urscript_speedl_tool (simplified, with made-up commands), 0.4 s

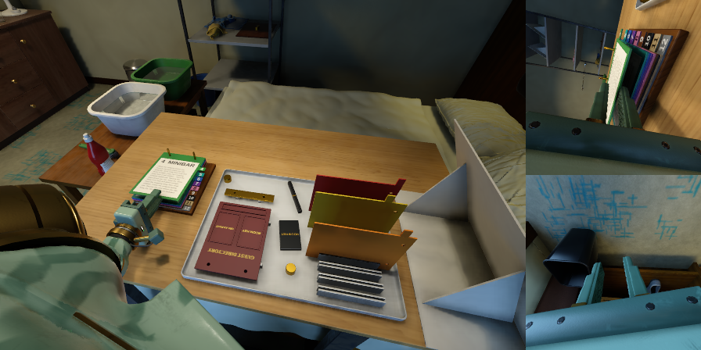R 313 905 -397, 38 91 -18, 4 18 98, 30. L -291 517 417, 20 13 97, -3 99 -12, 15. Base. Head 39 46. Camera 1361, 0 72 70, 100 0 0

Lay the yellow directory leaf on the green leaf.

right: speedl(in_tool([0.000, 0.000, 0.000, 0.00, 0.00, 0.00]), a=5)
right: rq_move(186)
left: speedl(in_tool([0.118, -0.066, -0.045, -0.31, 0.36, -0.33]), a=5)
left: rq_move(220)
set_base([0.000, 0.000, 0.000])
set_head([0.00, 0.00])
